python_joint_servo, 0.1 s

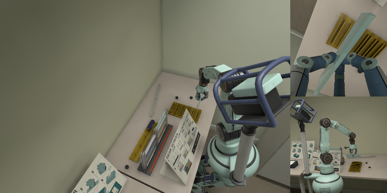R joints 63 -2 127 12 51 -60, 148 -295 217, 1 -1 -100, 98 -18 1, 3, tips 0 -12 146, 6 6 144, -6 6 143. Torso joints 224. Base. Camera 213 721 1266, 24 -65 -72, -96 -27 -8
arm.servo_j([1.103, -0.039, 2.217, 0.203, 0.888, -1.044])
arm.gripper.move(0.003)
arm.move_thumb(0.000, -0.012, 0.146)
arm.move_index(0.006, 0.006, 0.144)
arm.move_middle(-0.006, 0.006, 0.143)
torso.move(0.224)
base.move(0.000, 0.000, 0.000)

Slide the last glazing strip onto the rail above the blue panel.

arm.servo_j([1.065, -0.120, 2.139, 0.173, 1.046, -0.965])
arm.gripper.move(0.000)
arm.move_thumb(0.000, 0.002, 0.138)
arm.move_index(-0.008, -0.005, 0.134)
arm.move_middle(0.006, -0.003, 0.134)
